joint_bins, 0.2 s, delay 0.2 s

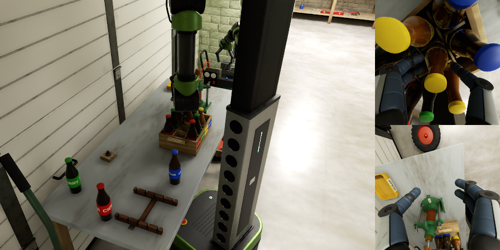R joints 52 15 82 36 -80 113, 446 -580 243, 0 0 -100, -97 -24 0, 68, tips 0 -43 145, 12 42 147, -12 42 147. L joints -42 -12 96 37 -69 107, 282 -43 146, 1 1 -100, -27 -96 -1, 52, tips 0 34 145, 12 -35 146, -12 -35 146. Torso joints 837. Base. Camera -654 1040 1040, 54 -62 -56, -74 -67 2

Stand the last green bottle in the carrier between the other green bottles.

128 128 128 128 128 128 138 128 128 128 128 128 128 128 128 128 134 125 145 126 117 137 108 128 128 128 128 128 128 128 128 128 128 128 128 128
